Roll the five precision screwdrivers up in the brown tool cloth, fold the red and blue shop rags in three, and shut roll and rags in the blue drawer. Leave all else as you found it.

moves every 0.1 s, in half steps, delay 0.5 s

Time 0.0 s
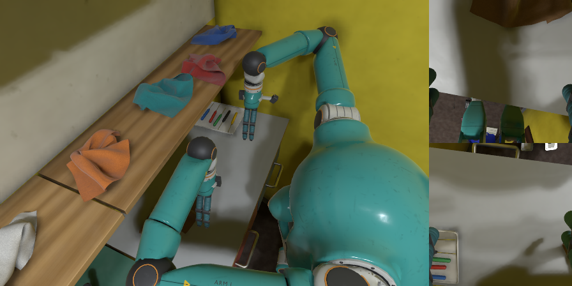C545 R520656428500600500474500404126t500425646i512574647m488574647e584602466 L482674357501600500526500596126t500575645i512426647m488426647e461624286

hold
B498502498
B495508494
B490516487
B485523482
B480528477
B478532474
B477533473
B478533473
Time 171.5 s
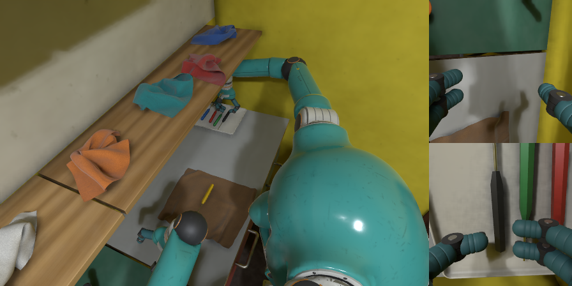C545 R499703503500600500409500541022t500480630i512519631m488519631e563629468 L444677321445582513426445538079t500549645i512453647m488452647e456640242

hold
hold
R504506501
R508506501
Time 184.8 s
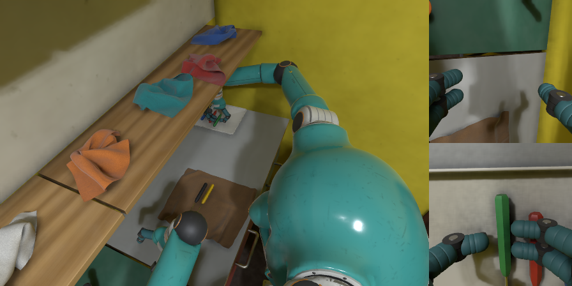C545 R487707491499600500408499539020t500481629i512517630m488517630e556632468 L444677321445582513426445538079t500549645i512453647m488452647e456640242

R504508499
R507506497i500502503m500503502
R509506495i500502503
R511508496
R509510495m500501501
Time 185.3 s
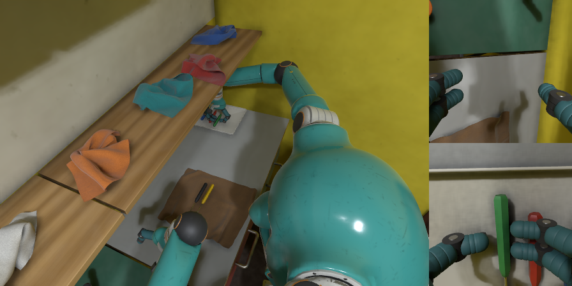C545 R487707491499600501408498539019t500481629i512517629m488517630e557632468 L444677321445583513426445538079t500549645i512453647m488452647e456640242

R507514495
R507514497
R507514497m500499500
Ri500499500
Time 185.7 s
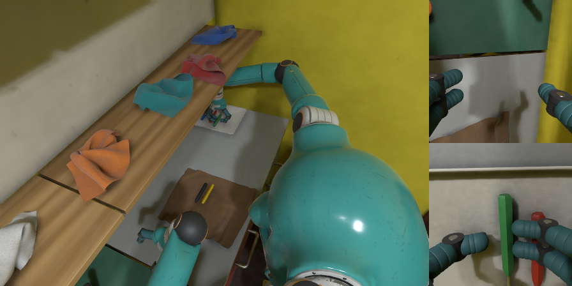C545 R488707491499600501408499539021t500481629i512518631m488519631e557632468 L444677321445583513426445538079t500549645i512453647m488452647e456640242

hold
Ri500498500m500498500
hold
R500504500i500498500
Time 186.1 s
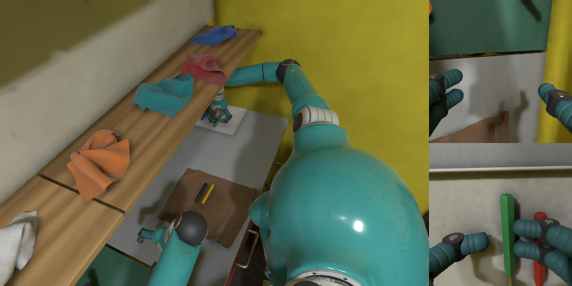C545 R488707491498600501408498539022t500481629i512520632m488520632e558631468 L444677321445582513426445538079t500549645i512453647m488452647e456640242

R496498501
R496498501m500498499
Ri500499499m500499499
R505498497i500500499m500500499
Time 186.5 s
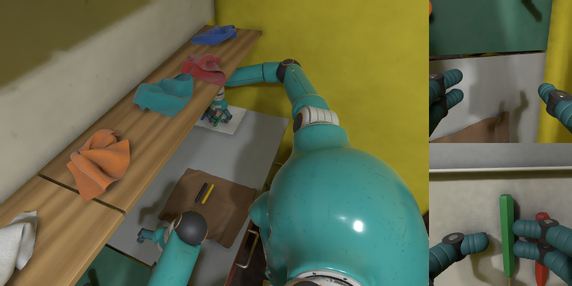C545 R489707491498600501408498539021t500481629i512519631m488519631e559631468 L444677321445582513426445538079t500549645i512453647m488452647e456640242

R511500496
R513500494i500501500m500501500
R513500496
R509500497
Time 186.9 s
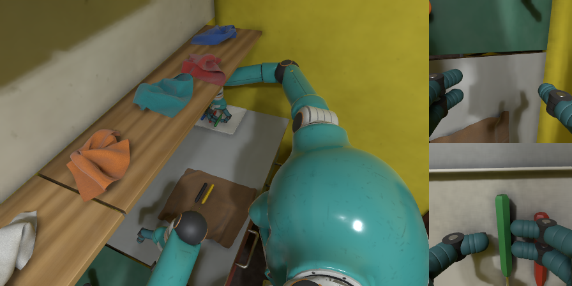C545 R488707491500600500408500539020t500481629i512517631m488517631e557632468 L443677321445582513426445538079t500549645i512453647m488452647e455640242

hold
hold
hold
R493500503
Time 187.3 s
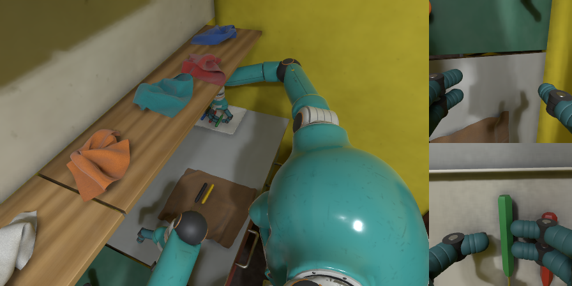C545 R490707490500600500408500539020t500481629i512517630m488518630e559630468 L444677321445582513426445538079t500549645i512453647m488452647e455640242

R489500504500498500500
R491504503
R496508501
R500510502
R502512502
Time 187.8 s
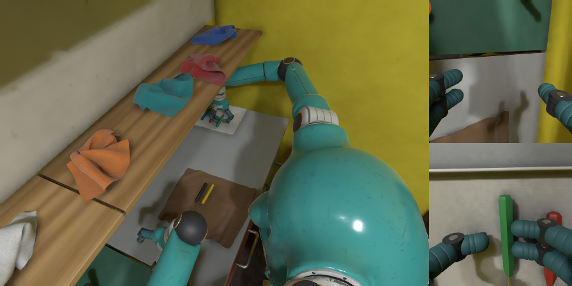C545 R491707490500600500408500539020t500481629i512518630m488518630e560629468 L443677321445582513426445538079t500549645i512453647m488452647e456640242

hold
R502510500
Ri500501501m500501501
R502510500
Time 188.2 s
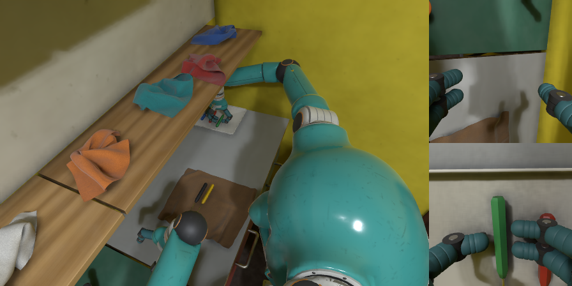C545 R489707490500600500407500538020t500481629i512518630m488518630e558631468 L443677321445582513426445538079t500549645i512453647m488452647e456640242

Ri500502501
R502504500
R504498499
R509498497m500501501
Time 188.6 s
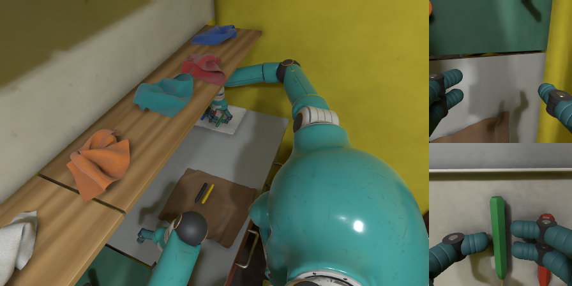C545 R489708490499600501407499538020t500481629i512517630m488517630e559631468 L444677321445582513426445538079t500549645i512453647m488452647e456640242

R511500496i500501501
R513502494
R513504492i500499500
R513504494m500500499
R511504496m500499499
R506506499
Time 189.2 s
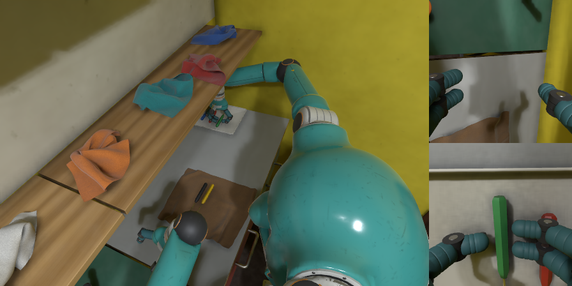C545 R490707490500600500407500538021t500481629i512519631m488518631e559630468 L443677321445583513426445538079t500549645i512453647m488452647e455640242

R498506500
hold
hold
hold
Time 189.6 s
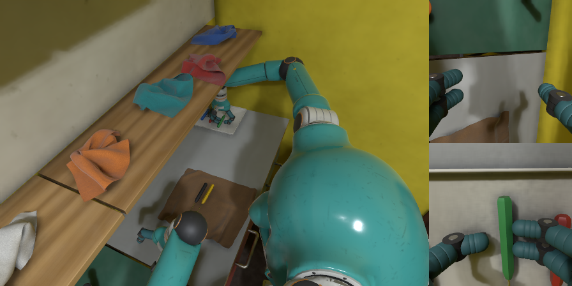C545 R492708489500600500407500538021t500481629i512518631m488519631e561628468 L444677321445582513426445538079t500549645i512453647m488452647e456640242

R500500502t500505501i500495500m500495501
hold
Rt500504500i500495500m500495500
Rt500503500i500495500m500495500
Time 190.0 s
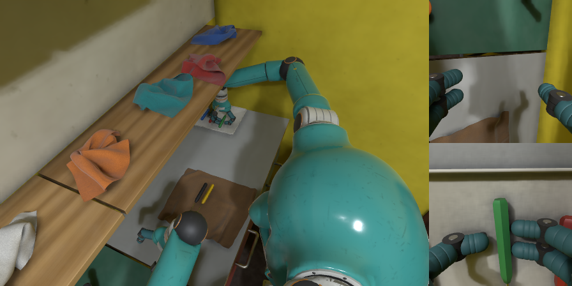C545 R493709488500600500407500538020t500481629i512518631m488518630e561629468 L443677321445582513426445538079t500549645i512453647m488452647e456640242

Rt500499499i500499499m500499499
Rt500501499i500499499m500498499
R500502500t500502498i500498498m500498498
hold
Rt500503498m500497499
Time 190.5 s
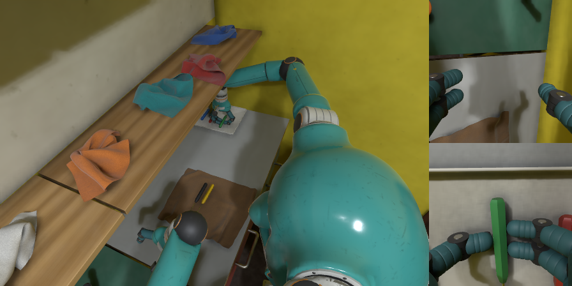C545 R493709489500600500407500538012t500485630i512514631m488514631e561629468 L444677321445582513426445538079t500549645i512453647m488452647e456640242

Rt500503499
hold
R498502500
hold
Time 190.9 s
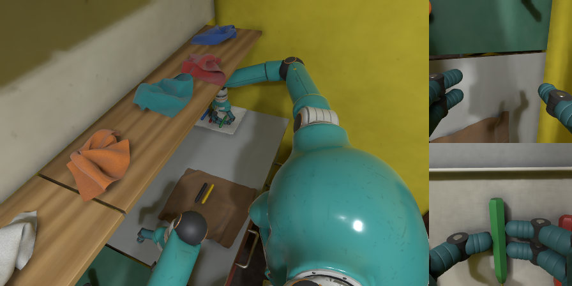C545 R493709489500600500407500538011t500484629i512512630m488513631e561629468 L444677321445582513426445538079t500549645i512453647m488452647e456640242

hold
hold
R500494500
R500486500
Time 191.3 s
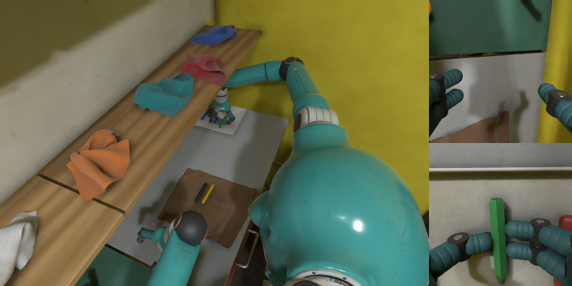C545 R493709489500600500407500538010t500485629i512512630m488512630e561629468 L444677321445582513426445538079t500549645i512453647m488452647e456640242

R500482502
R500482500
R500482500
R500482500
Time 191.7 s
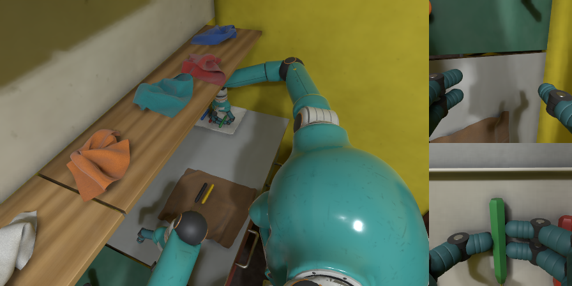C545 R492709489500600500407500538010t500485629i512512630m488512630e561629468 L444677321445582513426445538079t500549645i512453647m488452647e456640242

R500482500
R500484500
R500490500
hold
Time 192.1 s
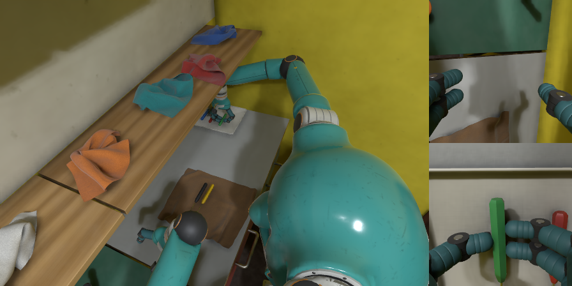C545 R492705489500600500407500538010t500485629i512512630m488512631e562627468 L444677321445582513426445538079t500549645i512453647m488452647e456640242

hold
hold
R495500483
R490498462500502500500
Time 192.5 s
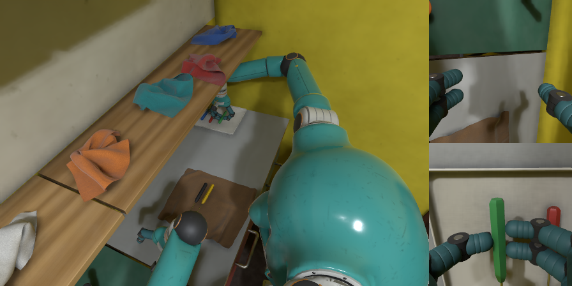C545 R492702489500600500407500538010t500485629i512512630m488512631e562625468 L444677321445582513426445538079t500549645i512453647m488452647e456640242

R483498441500504500500
R479496428500504500500
R478498422498504500500
R478498422
R480498420500502500500
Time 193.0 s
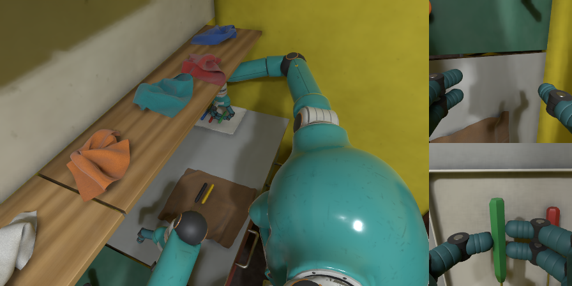C545 R492701488500600500408500538010t500485629i512512630m488512631e562625468 L444677321445582513426445538079t500549645i512453647m488452647e456640242

R480498420
R482500420
R484500421498500500500e472524498
R484500421e468524497
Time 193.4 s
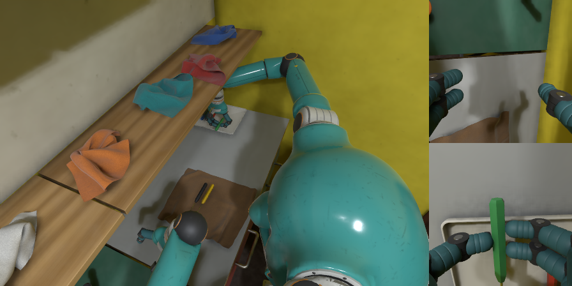C545 R488701473500600500409500541010t500485629i512512630m488512631e561625468 L444677321445582513426445538079t500549645i512453647m488452647e456640242

R484500421
R485502419
R484498423
R482500420
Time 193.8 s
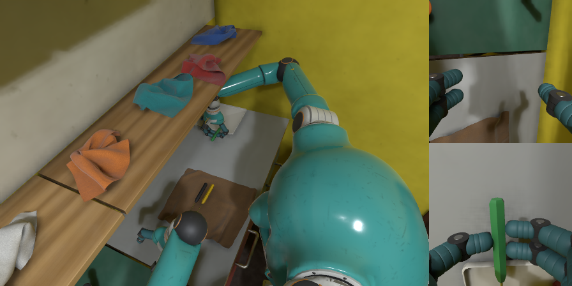C545 R484701456500600501409499541010t500485629i512512630m488512631e557630468 L444677321445582513426445538079t500549645i512453647m488452647e456640242

R482500420
R484500421
R484500421
R482500420
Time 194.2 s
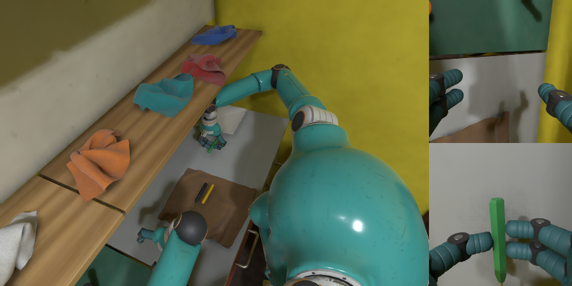C545 R480701439500600500409500542010t500485629i512512630m488512631e549636467 L444677321445582513426445538079t500549645i512453647m488452647e455640242

R484500421
R484500421
R482500420
R482500420e436516459
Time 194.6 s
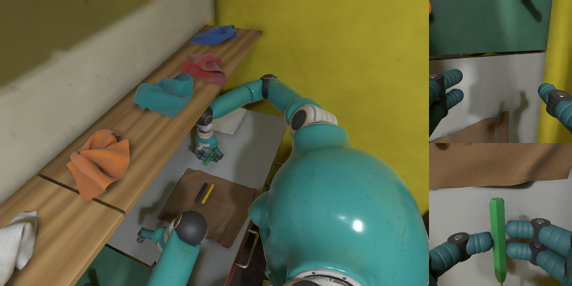C545 R477701422500600500409500541010t500485629i512512630m488512631e539644464 L443677321445582513426445538079t500549645i512453647m488452647e455640242

R484500421e433500461
R482502422e436500457
R480504422498500498500e437498451
R478504422e437490450
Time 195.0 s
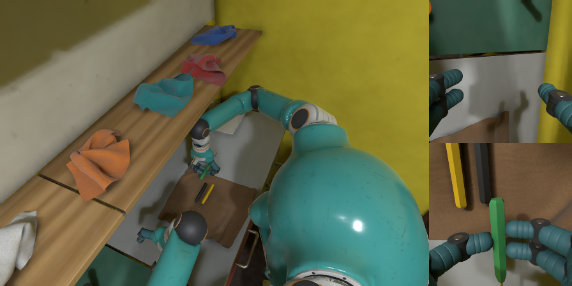C545 R473700404500600500409500541010t500485629i512512630m488512631e526652457 L444677321445582513426445538079t500549645i512453647m488452647e455640242

R477506426e444496447
R481506440
R487502457
R493502479
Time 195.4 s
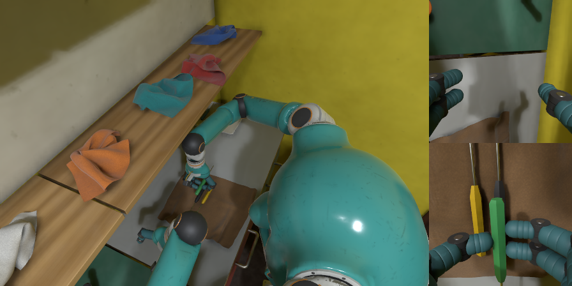C545 R469701387500600500409499541010t500485629i512512630m488512631e512654448 L444678321445583513426445538079t500549645i512453647m488452647e455640243

hold
hold
hold
R500506500
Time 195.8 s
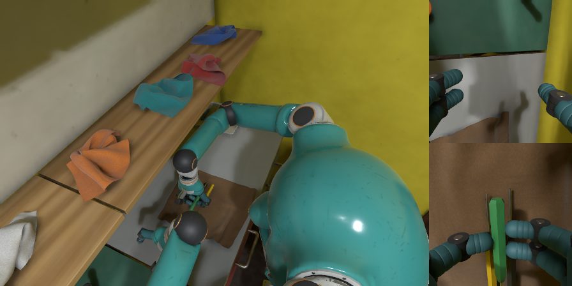C545 R465702372501600500409500541010t500485629i512512630m488512631e500653437 L443677321445582513426445538079t500549645i512453647m488452647e455640242

R500512500
R498516500
R498516502
R498516502
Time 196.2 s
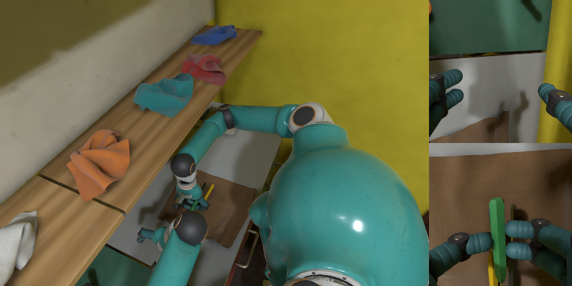C545 R464702369500600500409500541010t500485629i512512630m488512631e499654435 L444677321445582513426445538079t500549645i512453647m488452647e455640242

R500514502
R500510500
R500504500
hold
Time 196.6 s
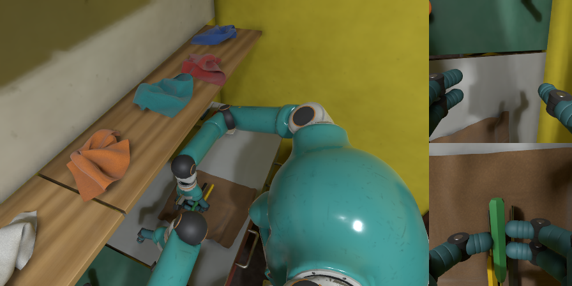C545 R464704369500600500409500541010t500485629i512512630m488512631e499655435 L444677321445582513426445538079t500549645i512453647m488452647e455640242

hold
Rt500502499i500499500m500499499
Rt500501500i500499500m500499500
Rt500498500i500502500m500502500
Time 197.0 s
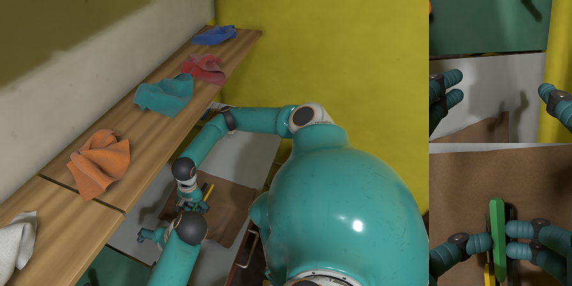C545 R464707370500600500409500541010t500485629i512512630m488512631e500656435 L444677321445582513426445538079t500549645i512453647m488452647e455640242

Rt500497500i500503500m500503500
Rt500496500i500504500m500504500
Ri500504500m500504500
Rt500499500m500503500
hold
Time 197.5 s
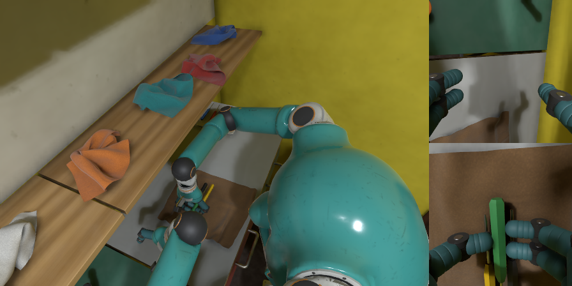C545 R464707370500600500409500541011t500485630i512513631m488512631e500656435 L444677321445582513426445538079t500549645i512453647m488452647e455640242

hold
hold
R500498500
hold
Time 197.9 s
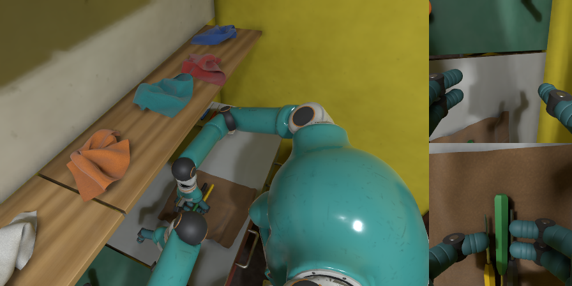C545 R464707370500600500409500541019t500481630i512517630m488517631e500656435 L444677321445582513426445538079t500549645i512453647m488452647e455640242

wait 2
R500480500
R503462509
R510468542
R516486576
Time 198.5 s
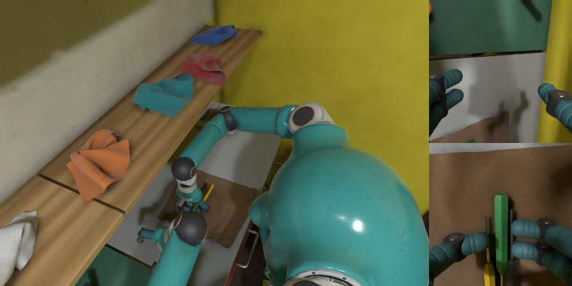C545 R464707370500600500409500541020t500481630i512518630m488518631e500656435 L444677321445582513426445538079t500549645i512453647m488452647e455640242

R521498595
R521498597
R517500596
R511500595502498500500
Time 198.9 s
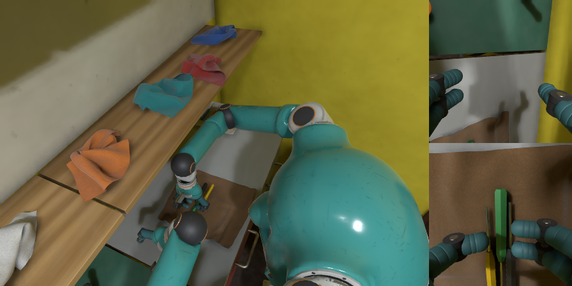C545 R464702371500600500409500541020t500481630i512518630m488518631e499654435 L443677321445582513426445538079t500549645i512453647m488452647e455640242

R511500597
R509500597500498500500e566462543
R509500597500498500500e563460536
R509500597500496500500e560462532
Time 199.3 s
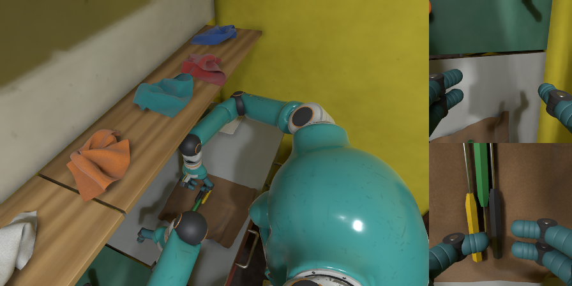C545 R468701391500600500409500541020t500481630i512518630m488518631e511650449 L444677321445582513426445538079t500549645i512453647m488452647e455640242

R509502597
R509500597502498500500
R507498596502498502500
R509500597
